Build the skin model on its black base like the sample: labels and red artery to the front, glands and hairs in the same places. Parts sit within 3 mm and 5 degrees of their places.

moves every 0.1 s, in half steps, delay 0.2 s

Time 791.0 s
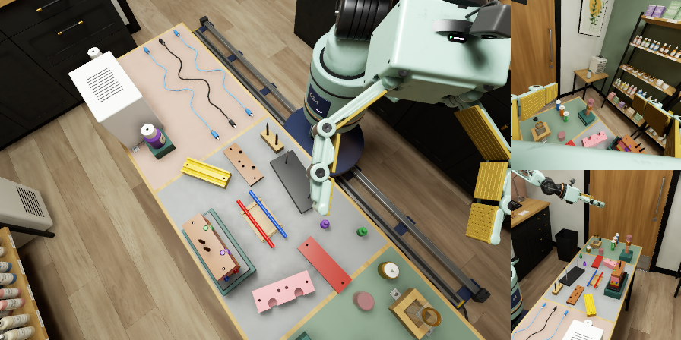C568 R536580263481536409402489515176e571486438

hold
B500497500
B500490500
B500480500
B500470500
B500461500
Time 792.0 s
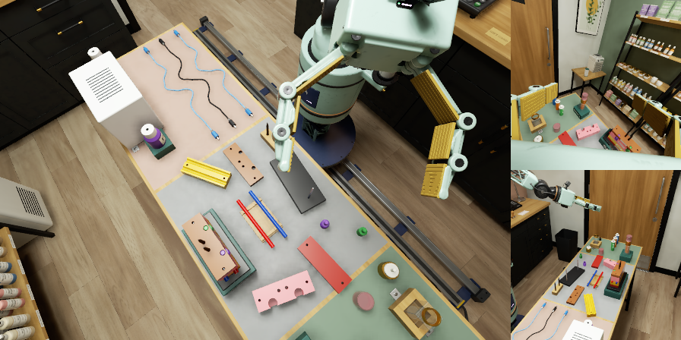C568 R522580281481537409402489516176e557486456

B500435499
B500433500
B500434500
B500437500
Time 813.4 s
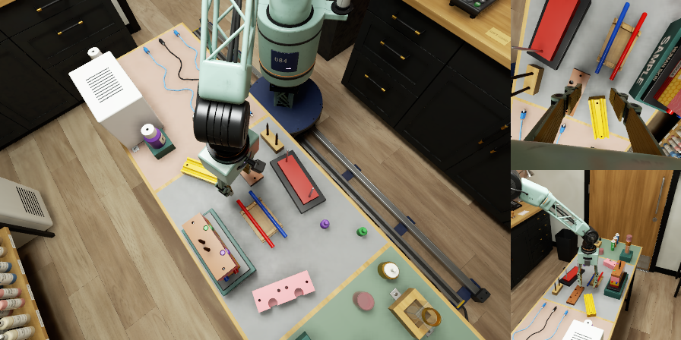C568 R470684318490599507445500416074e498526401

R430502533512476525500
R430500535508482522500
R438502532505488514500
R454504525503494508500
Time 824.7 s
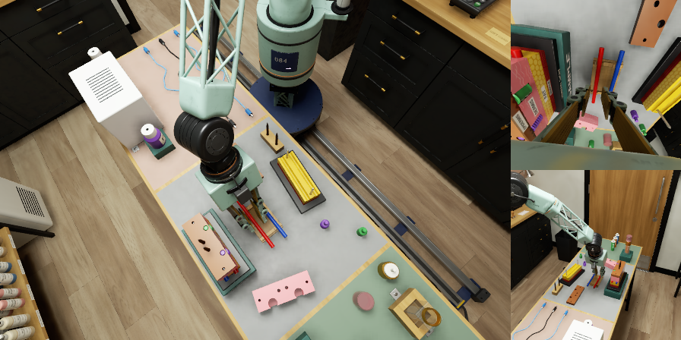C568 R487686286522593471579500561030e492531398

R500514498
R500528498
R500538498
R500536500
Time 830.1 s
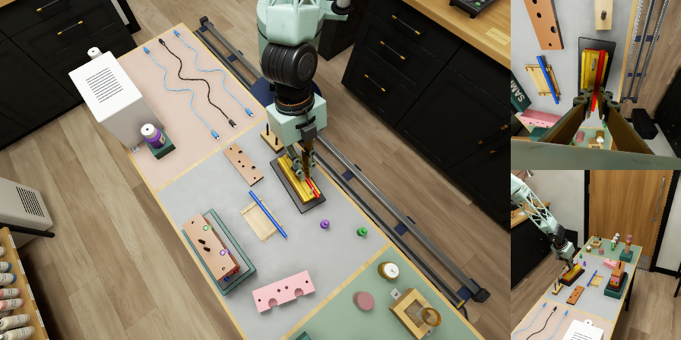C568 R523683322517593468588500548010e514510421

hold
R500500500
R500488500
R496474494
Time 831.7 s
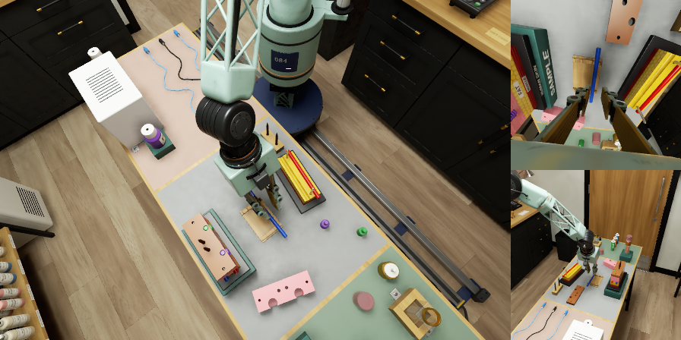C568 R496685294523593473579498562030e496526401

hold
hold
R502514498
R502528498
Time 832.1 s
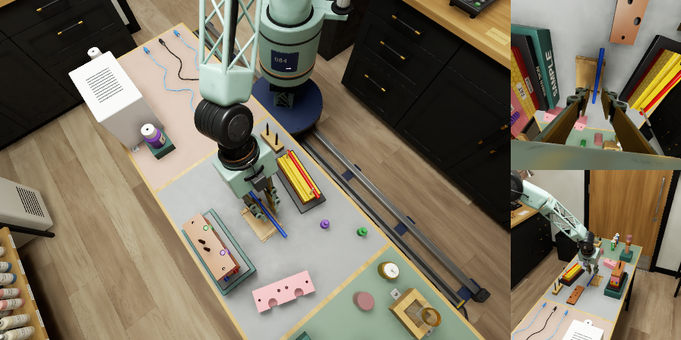C568 R496686294522593471579500561030e497526402

R502540498
R500536500
R500526500
R500514500
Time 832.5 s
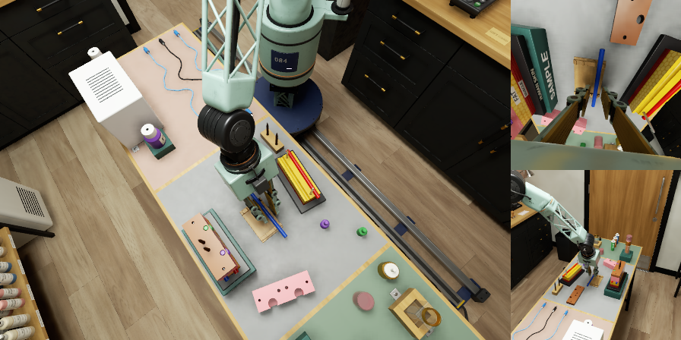C568 R496692294522593471579500561030e496529398

hold
R500500500
R500500500500500500470
hold
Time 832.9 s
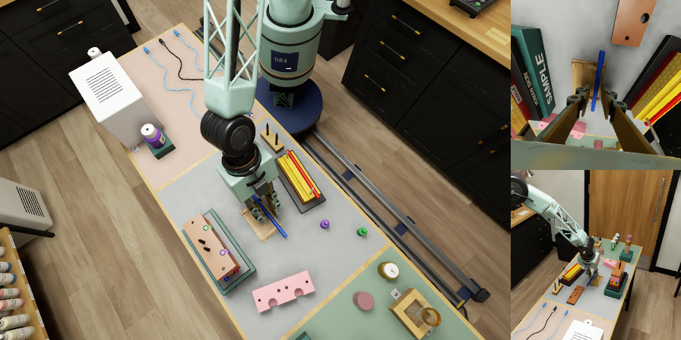C568 R496694293522593471579500561030e496530397

hold
hold
hold
hold
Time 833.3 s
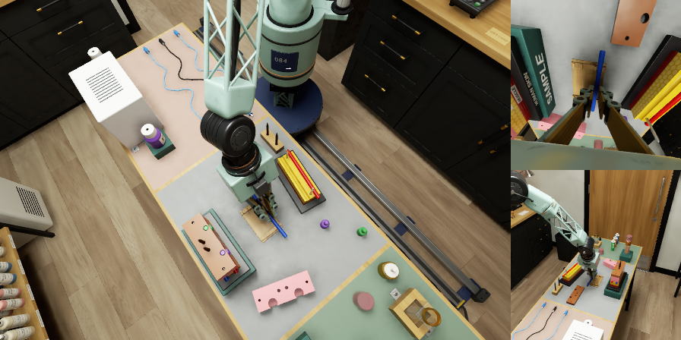C568 R496694293522593471579500561011e496530397

R500498500
R500490500
R502478504
R515466517
R528458534500502502500
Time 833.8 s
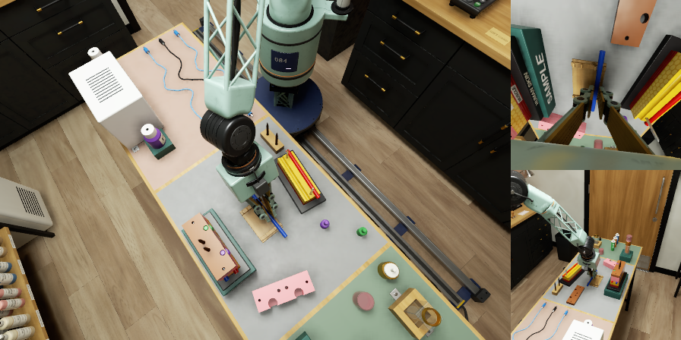C568 R496693294522593471579500561010e496529399

R546454555500510502500
R559452570502516500500
R561458574502516500500
R559466570504514500500
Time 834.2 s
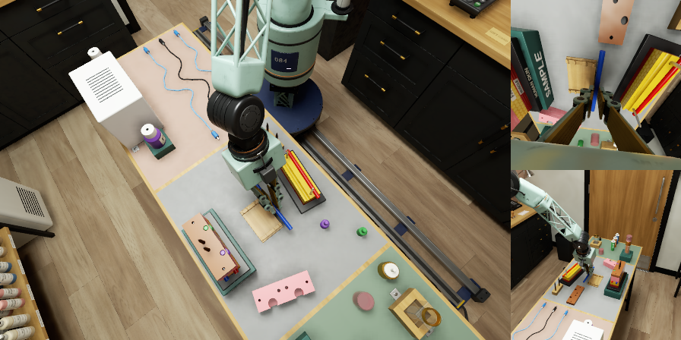C568 R501686300521593470581501558010e500522406

R550478559504512498500
R541490545
R524504528504502498500
R513512513
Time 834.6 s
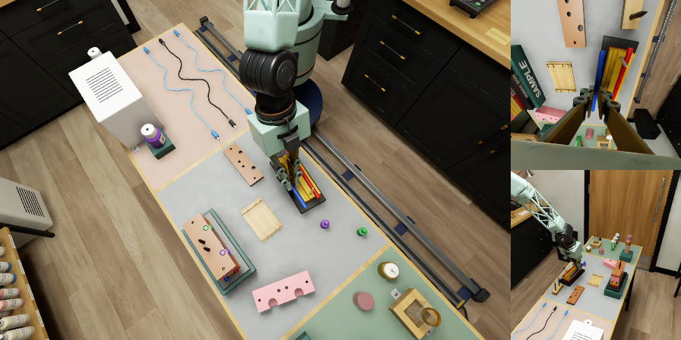C568 R514678316516593467588502548010e511510421

R504510504
hold
hold
hold
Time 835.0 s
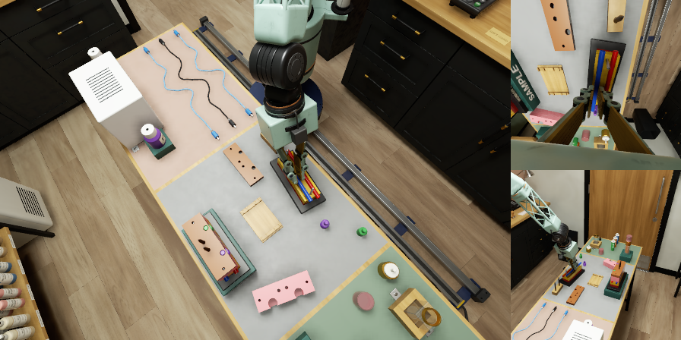C568 R517679318517593468588500548010e511510421

R500506502
R500512502
R500516500
R500512500
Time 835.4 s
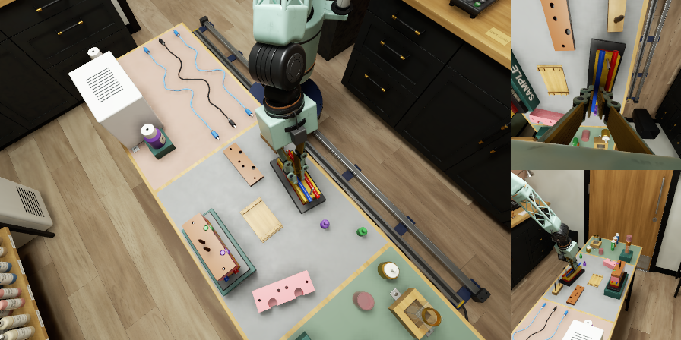C568 R517680319517593468588500548010e511511420

R500508500
R500504500
hold
R500500500500498500500
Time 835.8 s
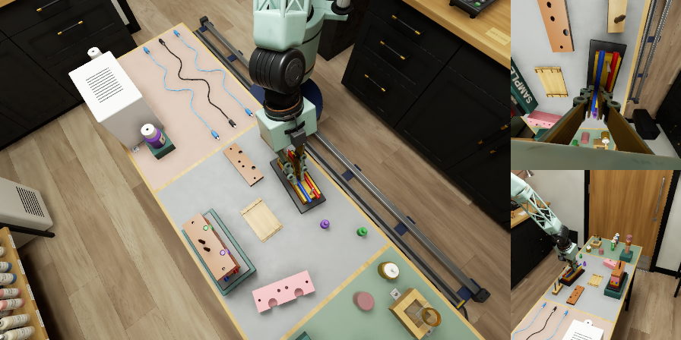C568 R517682319517593468588500548010e511512419

hold
R500500500
R500500500500500500510
R500500500500500500507
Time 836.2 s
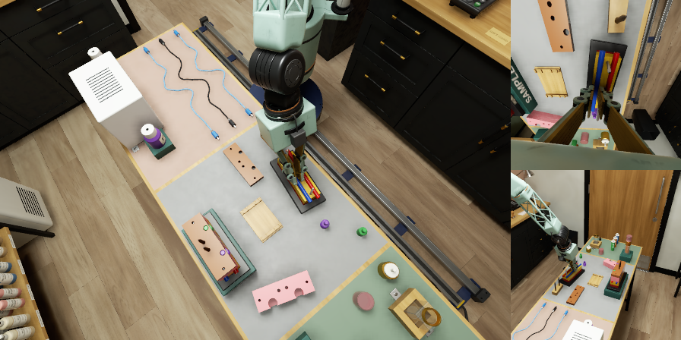C568 R517683319517593468588500548010e511512419

hold
hold
R500498500
R500488496
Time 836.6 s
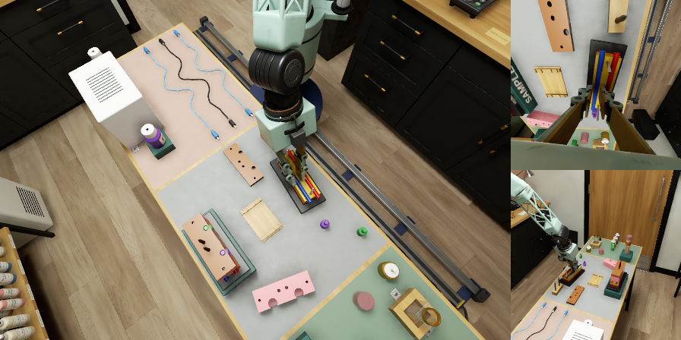C568 R517683319518593468588500548018e511512419

R499478486500504500500
R495476454500514500500
R491484426500526500500
R490492418500536500500
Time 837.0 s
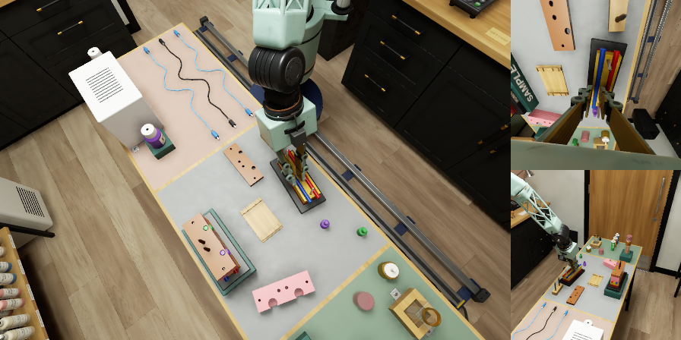C568 R517679317517593468589500546018e511511419

R491494428498538500500
R492496438496538500500
R492498444496538500500
R494498448496538502500
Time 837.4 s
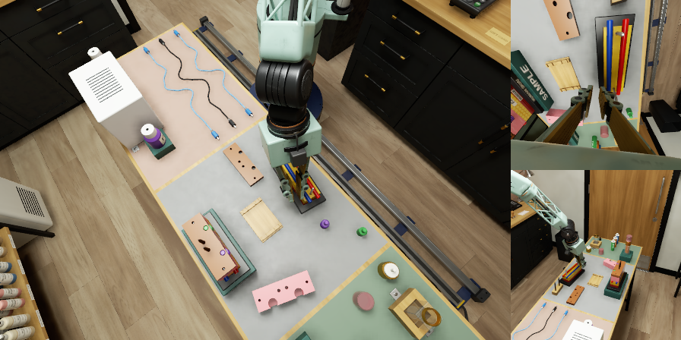C568 R515678301509593466597499524018e514516413

R494500448496538502500
R494500450496538502500
R492498450496540502540
R492500450498542502540
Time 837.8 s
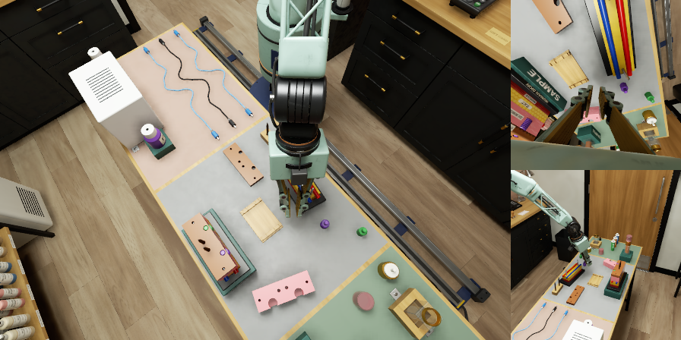C568 R513677291501593464600499500018e517518408

R494502446498544502540
R492500442498546502540
R491500434496552502531
R489502429496558502500
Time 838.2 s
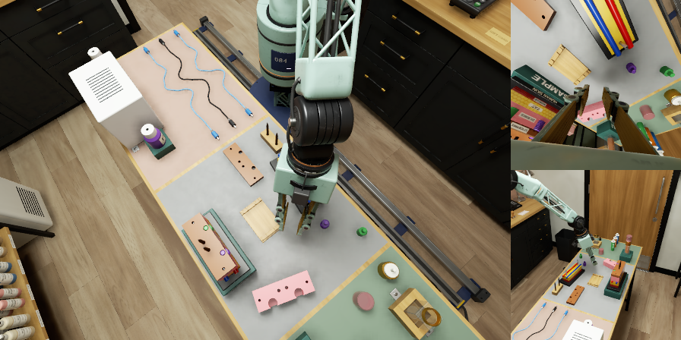C568 R512677279488593466594500466051e522526399

R488502421496562504500
R488504413498564504500
R490508411498562504500
R488510411496558504500
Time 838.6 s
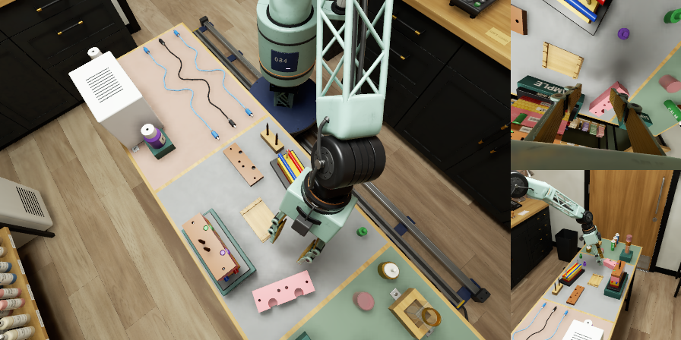C568 R510677264475593474572500431074e527540385

R488514421494548504500
R491518430496536502500
R492520450496522502500
R496520470
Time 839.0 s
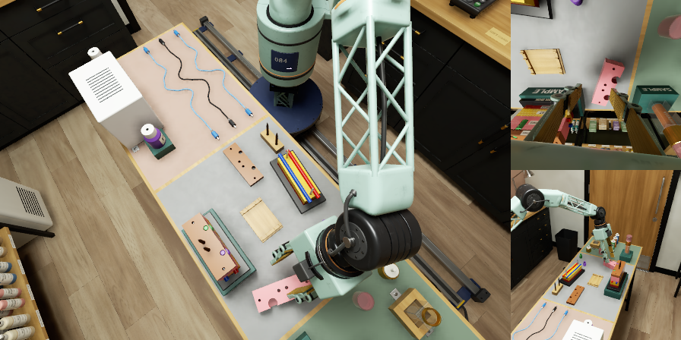C568 R508679247466593486540501408074e530563368

R499512486
R502506494496498502500
hold
hold
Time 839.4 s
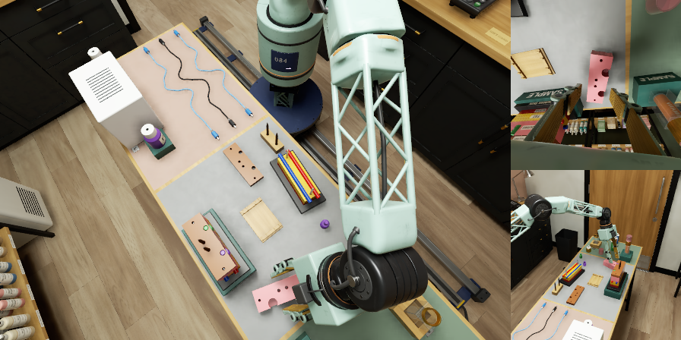C568 R507682241464593488534501406074e530570364

R500502500
R500514500
R498528502
R498542500
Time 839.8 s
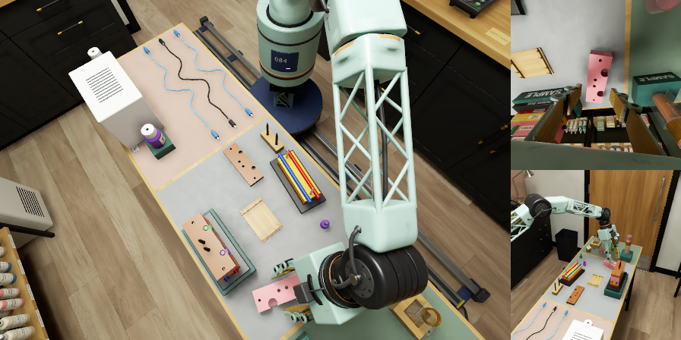C568 R507682241464592487534500406074e530569364

R500548500
R502546500
R500538500
R500524500
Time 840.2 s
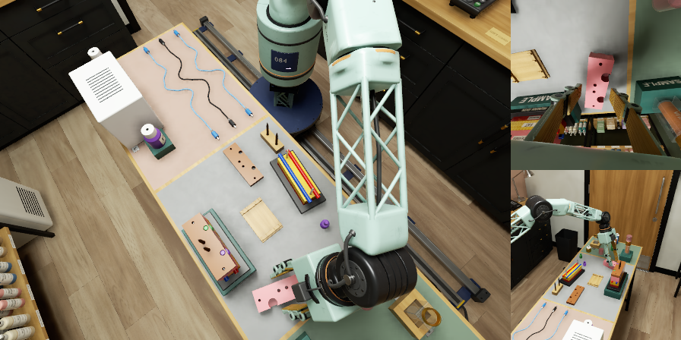C568 R507691241464592487534500406074e530573362

R500512500500500500460
R500502502500500500460
R500502500500500498460
R500500500500500498460
